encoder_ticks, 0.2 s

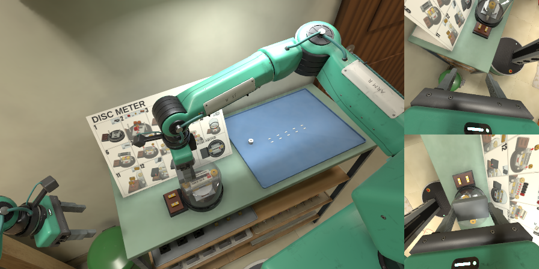R joints 107 -1 -100 90 -72 81 7, 492 141 167, 0 0 -100, 99 -17 0, 77. L joints 116 86 -113 108 -61 78 -64, 482 434 156, 6 -50 -86, -99 -13 0, 71. Torso joints 595. Base. Camera 109 242 763, 59 -26 -76, -48 -87 -7
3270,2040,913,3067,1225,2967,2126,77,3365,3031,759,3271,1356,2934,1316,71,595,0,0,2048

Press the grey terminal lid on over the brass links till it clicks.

3263,1970,923,3004,1223,2973,2103,68,3365,3031,759,3272,1356,2934,1316,71,595,0,0,2048
